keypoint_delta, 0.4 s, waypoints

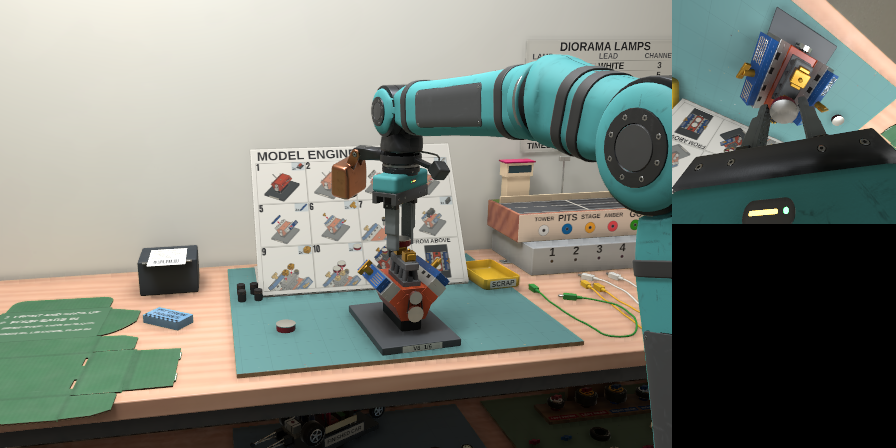R 109 304 1086, 0 100 0, -58 0 -81, 39. Camera 473, 0 24 97, 100 1 0

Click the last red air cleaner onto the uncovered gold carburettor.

R499491501504500504498500495
